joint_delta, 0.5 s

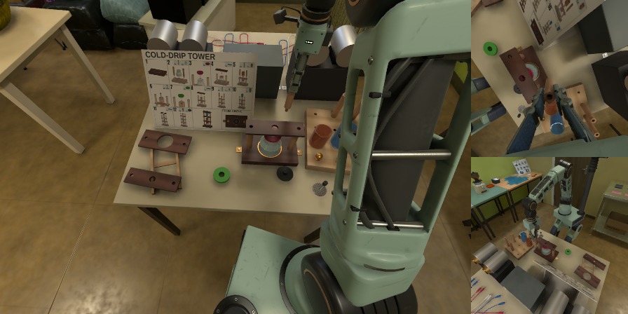R joints -33 28 -23 88 11 67 93, 533 151 267, 0 0 -100, 100 10 1, 21. Torso joints 315. Base. Camera -16 156 696, 49 16 -86, 32 -95 0

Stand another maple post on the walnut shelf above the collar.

R382405515568459521638479 B500500500
